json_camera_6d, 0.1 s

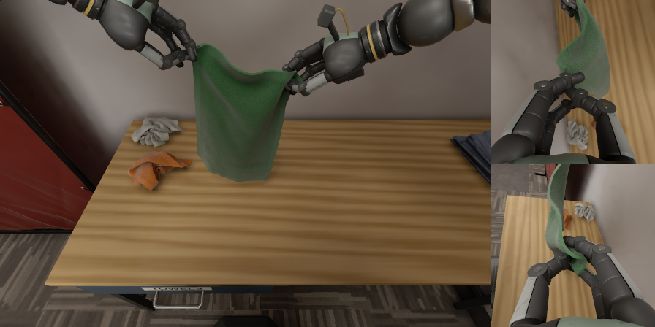R 95 -176 470, -74 16 65, 14 -91 39, 0, tips 0 -5 144, 23 -8 142, 0 13 150, -23 -7 142. L -120 -214 433, 63 17 76, -18 98 -8, 0, tips 0 -3 140, 23 7 142, 0 -14 151, -23 9 141. Base. Head 0 49. Camera 1443, 0 -66 -75
{"right": {"position": [0.095, -0.176, 0.470], "rotation": [-0.658, -0.375, -0.652, 0.138, -0.912, 0.385], "gripper": 0.000, "thumb": [0.000, -0.005, 0.144], "index": [0.023, -0.008, 0.142], "middle": [0.000, 0.013, 0.150], "ring": [-0.023, -0.007, 0.142]}, "left": {"position": [-0.120, -0.214, 0.433], "rotation": [0.758, 0.089, -0.646, -0.180, 0.981, -0.077], "gripper": 0.000, "thumb": [0.000, -0.003, 0.140], "index": [0.023, 0.007, 0.142], "middle": [0.000, -0.014, 0.151], "ring": [-0.023, 0.009, 0.141]}, "base": [0.000, 0.000, 0.000], "head": [0.001, 0.850]}

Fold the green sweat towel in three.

{"right": {"position": [0.100, -0.193, 0.465], "rotation": [-0.693, -0.353, -0.629, 0.145, -0.922, 0.358], "gripper": 0.000, "thumb": [0.000, 0.014, 0.133], "index": [0.023, -0.009, 0.141], "middle": [0.000, -0.009, 0.141], "ring": [-0.023, -0.007, 0.142]}, "left": {"position": [-0.117, -0.219, 0.439], "rotation": [0.775, -0.039, -0.631, -0.071, 0.986, -0.149], "gripper": 0.000, "thumb": [0.000, -0.012, 0.134], "index": [0.023, 0.007, 0.141], "middle": [0.000, 0.008, 0.141], "ring": [-0.023, 0.009, 0.141]}, "base": [0.000, 0.000, 0.000], "head": [0.001, 0.852]}
